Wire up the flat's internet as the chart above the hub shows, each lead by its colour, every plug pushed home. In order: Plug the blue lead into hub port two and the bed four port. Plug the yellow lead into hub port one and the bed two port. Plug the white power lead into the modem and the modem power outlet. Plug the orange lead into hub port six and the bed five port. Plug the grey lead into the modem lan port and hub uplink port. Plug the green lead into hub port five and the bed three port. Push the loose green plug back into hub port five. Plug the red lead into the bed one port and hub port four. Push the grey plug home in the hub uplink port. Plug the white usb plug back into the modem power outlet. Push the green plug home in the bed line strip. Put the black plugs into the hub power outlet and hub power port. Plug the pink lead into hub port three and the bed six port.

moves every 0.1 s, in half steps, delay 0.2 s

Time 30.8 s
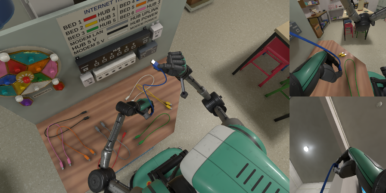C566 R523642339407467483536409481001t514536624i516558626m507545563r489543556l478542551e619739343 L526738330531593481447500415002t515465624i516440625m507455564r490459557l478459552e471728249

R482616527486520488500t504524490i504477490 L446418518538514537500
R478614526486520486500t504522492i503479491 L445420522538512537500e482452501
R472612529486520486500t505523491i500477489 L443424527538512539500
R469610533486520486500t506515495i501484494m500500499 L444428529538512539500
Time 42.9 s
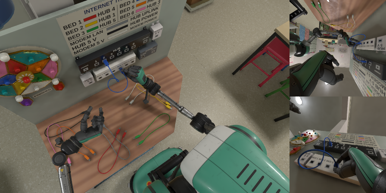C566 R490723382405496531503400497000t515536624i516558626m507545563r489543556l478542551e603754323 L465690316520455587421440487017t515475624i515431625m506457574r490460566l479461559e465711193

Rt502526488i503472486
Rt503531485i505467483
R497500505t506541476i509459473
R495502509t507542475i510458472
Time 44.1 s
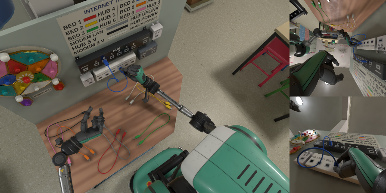C566 R489723384405496530503400497000t516539623i516559626m507545563r489543556l478542551e601753325 L465690315520454587421440487017t515475624i515431625m506457574r490460566l479461559e465711193

hold
hold
R496504511
R501504504t504532484i507465481
R500504502t501511496i502487496
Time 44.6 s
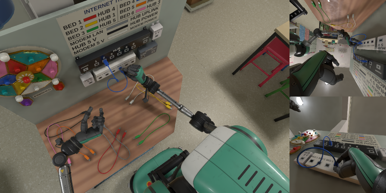C566 R489723384405496530503400497000t516539623i516559626m507545563r489543556l478542551e601753325 L465690315520454587421440487017t515475624i515431625m506457574r490460566l479461559e465711193

Rt501500500i500501500
Rt501499500i500501500
Rt501498500i500501500
Rt500497499i500501499
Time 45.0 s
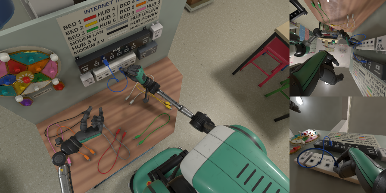C566 R489724384405497531503400497001t516537624i516562626m507545563r489543556l478542551e602753324 L464690316520455587421440487017t515475624i515431625m506457574r490460566l479461559e465711193

Rt499493500i499504499m500500502r500499501l500499501
Ri499504499m500500504r500499502l500500503
Rt499495501i499503499m500500505r500498506l500499503
Ri499500500m500499507r500499504l501498506
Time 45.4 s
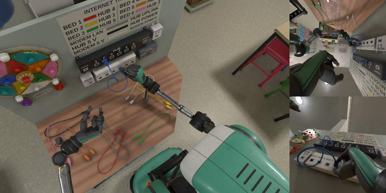C566 R489724384405497531502400497009t516531623i515565626m507545565r490542557l478541552e602753324 L464690316520455587421440487017t515475624i515431625m506457574r490460566l479461559e465711193

R506498497i500499500r500499507 L506498501500502498500
R529498490504502501500i500498500m499499505l500500503 L530492510500504488500
R558498483512504502500t499496500i500502500r500499503l501500502 L559482517498506474500
R586494481526508500500t500495500i500503500r500500502 L584474522496508462500
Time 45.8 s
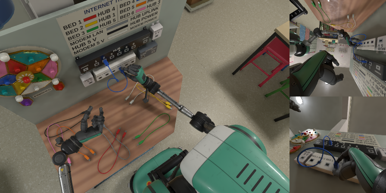C566 R491724383405497531502400496011t515529624i515566625m507544572r490541564l478539558e604754323 L466690316520454587419443488017t515475624i515431625m506457574r490460566l479461559e465712194

R601488483542512500500m500500501l501500501 L596468522495510454500
R607482488552512498500i500502500m500500501r500500501l500500501 L594466520492512449500
R606478494556510496500 L584466518490512447500
R605474500557508491500e586484519 L571468516490512447500
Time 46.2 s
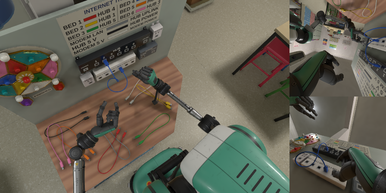C566 R511721380408488536500405470016t515524624i515569625m506543574r490541566l479539559e621758322 L485684321510453587405471495017t515475624i515431625m506457574r490460566l479461559e466717197

R604472505557506489500 L563470515488510447500
R602468509554502486500 L553474514486510447500
R601466511554502482500 L545478515484510448500
R599464513553502478500 L539484516482512448500
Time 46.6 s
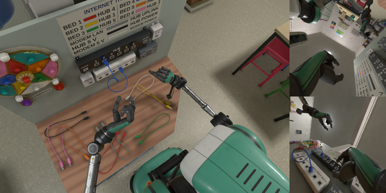C566 R533716381408481534491424436017t515524624i515569625m506543574r490540566l478539560e639753326 L497678325499459591400509503017t515475624i515431625m506457574r490460566l479461559e466724202

R597464516553500476500 L533488519480510450500
R596462518550498472500 L528494522476510451500
R592460520548498470500 L524498527474510451500
R590460521546498469500 L523504529473510454500
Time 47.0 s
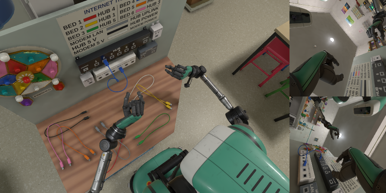C566 R553709383405486528480455413017t515524624i515569625m506543574r490540566l478539560e657740332 L504676329493475597411545506017t515475624i515431625m506457574r490460566l479461559e467729209

R588460521544498467500 L521510531471510454500
R580462518540498468500 L520518535469510456500
R567466516534498469500 L520524537467510456500
R553474514526498474500 L522530541465510459500
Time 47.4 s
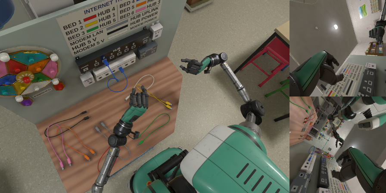C566 R571701387403500525475490404017t515524624i515569625m506543574r490540566l478539560e668722335 L509679336495498600432573499017t515475624i515431625m506457574r490460566l479461559e467732217

R538480512517500481500 L525534543464512461500
R521488507509500491500 L527542544460512464500
L529548544456512466500
L535554543457512468500
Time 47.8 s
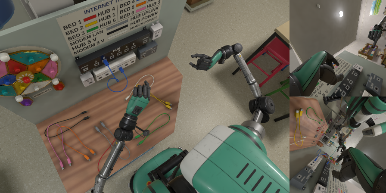C566 R580697390404510525476507403017t515524624i515569625m506543574r490540566l478539560e671714336 L514688345506524597455587481017t515475624i515431625m506457574r490460566l479461559e467731226

L539558543455512470500
L542562540454512475500
L544566538452514477500
L547570533450514479500
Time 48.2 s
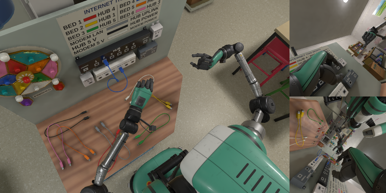C566 R580697390404510525476507403017t515524624i515569625m506543574r490540566l478539560e671714336 L523701354523551583472585456017t515475624i515431625m506457574r490460566l479461559e466727235

L551572531449514481500e506478554
L553574526449514485500
L554576522450516487500
L553578516448516488500
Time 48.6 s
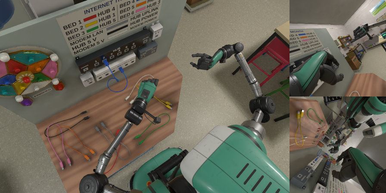C566 R580697390404510525476507403017t515524624i515569625m506543574r490540566l478539560e671714336 L534717360539572557477568430017t515475624i515431625m506457574r490460566l479461559e467722247

L552580512448516490500
L550580509448518492500
L549584505448518494500
L547592503448516494500
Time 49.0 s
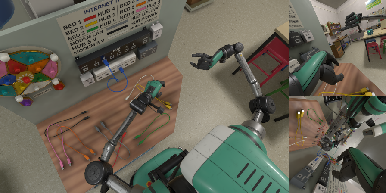C566 R580697390404510525476507403017t515524624i515569625m506543574r490540566l478539560e671714336 L545735361550584522471540413017t515475624i515431625m506457574r490460566l479461559e472721259

L543600504451516495500
L533600505461512498500
L523594507473508498500e541522530
L515578506
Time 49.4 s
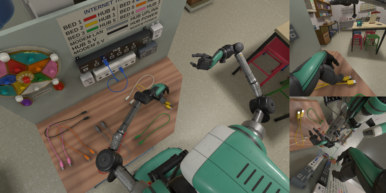C566 R580697390404510525476507403017t515524624i515569625m506543574r490540566l478539560e671714336 L554755361554583487462510408017t515475624i515431625m506457574r490460566l479461559e483725270

L511558504496500501500
L506532501
hold
hold
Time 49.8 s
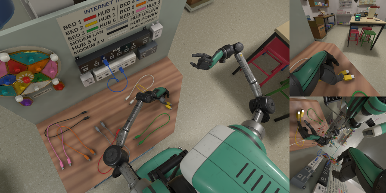C566 R580697390404510525476507403017t515524624i515569625m506543574r490540566l478539560e671714336 L557768361554582480460504408017t515475624i515431625m506457574r490460566l479461559e488729272

L500498500500500500500
hold
hold
L513500494
L528500488
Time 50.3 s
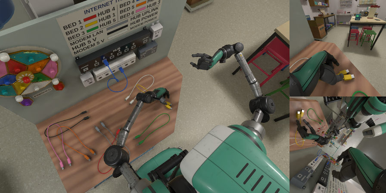C566 R580697390404510525476507403017t515524624i515569625m506543574r490540566l478539560e671714336 L557768361554582481461504408017t515475624i515431625m506457574r490460566l479461559e488729272

L542504484
L548508485
L541514488
L525516492
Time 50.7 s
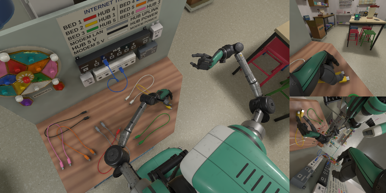C566 R580697390404510525476507403017t515524624i515569625m506543574r490540566l478539560e671714336 L565769359554582481461504408017t515475624i515431625m506457574r490460566l479461559e489730272

L510518497
L504518497
L499512496
L497506494
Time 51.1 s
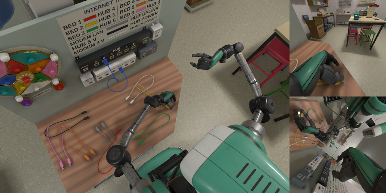C566 R580697390404510525476507403017t515524624i515569625m506543574r490540566l478539560e671714336 L568773358554582481461504408016t516475624i515431625m506457574r490460566l479461559e490732272

L493500491t499501500
L490500487
L487500484t499502500
L487498484
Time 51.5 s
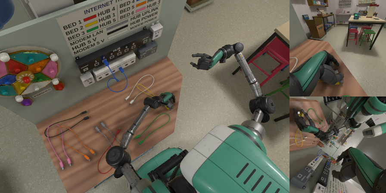C566 R580697390404510525476507403017t515524624i515569625m506543574r490540566l478539560e671714336 L567773356554582481461504408017t515475624i515431625m506457574r490460566l479461559e489732271

hold
L497496496
L498484502t500499500e497488505
L493474509e495482507
